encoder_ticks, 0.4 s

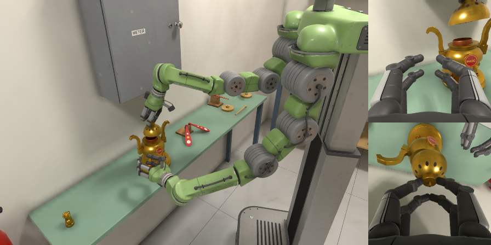R joints -32 41 41 31 23 -114 -16, 676 96 264, 40 -5 -91, 13 99 0, 23, tips 18 -19 145, 18 20 146, -18 5 140, -18 -5 140. L joints 25 -1 31 49 116 -69 -5, 660 228 134, 83 -56 0, -55 -81 -19, 24, tips 19 20 146, 18 -20 147, -18 -20 146, -18 20 147. Torso joints 720. Base. Camera 269 969 788, 23 -84 -50, -97 -24 -4
1686,2514,2515,2397,2307,748,1863,23,18,-19,145,18,20,146,-18,5,140,-18,-5,140,2327,2038,2399,2605,3367,1257,1992,24,19,20,146,18,-20,147,-18,-20,146,-18,20,147,720,0,0,2048

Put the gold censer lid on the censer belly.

1720,2511,2458,2410,2281,845,1761,8,18,7,132,18,-18,125,-18,-15,128,-18,15,129,2329,2038,2399,2605,3369,1254,1992,24,19,20,146,18,-20,147,-18,-19,146,-18,20,147,720,0,0,2048
